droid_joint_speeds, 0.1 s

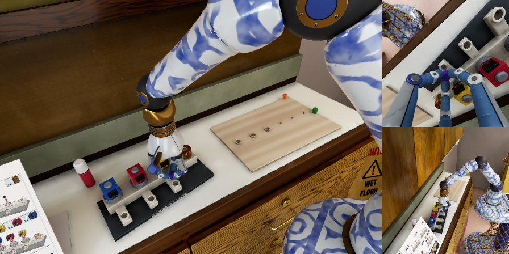R joints -21 32 -14 99 10 50 6, 531 88 83, 1 0 -100, 100 -5 1, 12, tips 0 -14 146, 13 7 147, -12 7 146. Torso joints 586. Base. Camera 198 358 562, 53 -58 -62, -78 -61 -9

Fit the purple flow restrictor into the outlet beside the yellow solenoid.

[0.00, 0.00, 0.00, 0.00, 0.00, 0.00, 0.00, 1.00, 0.000, 0.000, 0.000, 0.000, 0.000, 0.000, 0.000, 0.000, 0.000, 0.000, 0.000, 0.000, 0.00]
